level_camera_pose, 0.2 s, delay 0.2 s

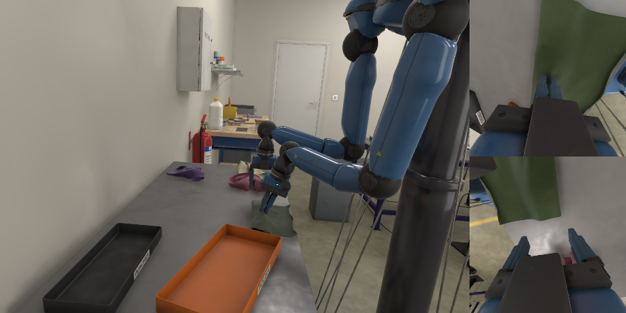R 133 397 1125, 0 100 0, -100 0 8, 80. L 129 431 976, -32 95 3, 94 32 -8, 8. Base. Camera 469, 1 24 97, 100 -5 0
R533599531500600500400500508080 L532608494468595503594532492008 B500500500

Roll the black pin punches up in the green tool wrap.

L530608494472596502596529492009
